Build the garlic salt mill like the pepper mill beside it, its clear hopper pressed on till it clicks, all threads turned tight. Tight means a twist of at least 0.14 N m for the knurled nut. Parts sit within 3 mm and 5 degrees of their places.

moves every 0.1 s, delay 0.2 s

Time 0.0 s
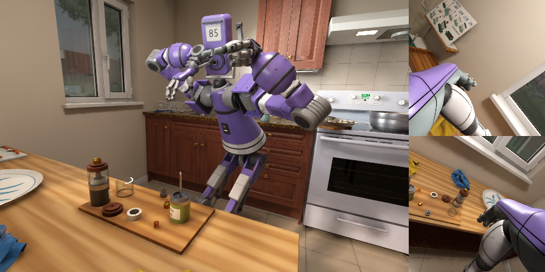C512 R475504473500600500424500435096t515488623i521606624m504606625r487607622e433457535 L506473381415523452450492586096t515512623i521394624m504394625r487393622e587511416

hold
B500501500
B500505500
B499511500
B499517500
B499522500
B499525500
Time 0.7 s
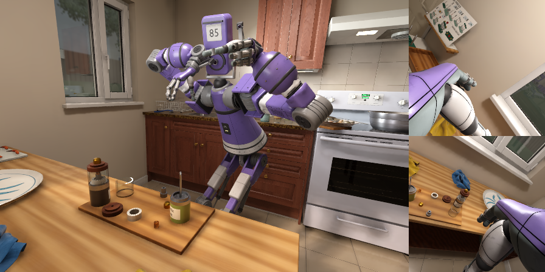C512 R476504472500600500424500435096t515488623i521606624m504606625r487607622e434457533 L507473380415524452449492586096t515512623i521394624m504394625r487393622e589511414

B499529500
B499532500
B498534500
B498535500
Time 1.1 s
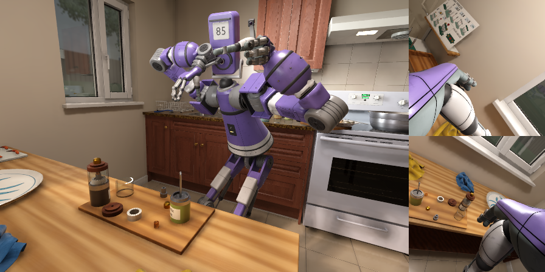C512 R483504464500600500424500435096t515488623i521606624m504606625r487607622e442457525 L514473372415523452450492586096t515512623i521394624m504394625r487393622e596511406

B498536500
B499536500
B499534499
B499533499
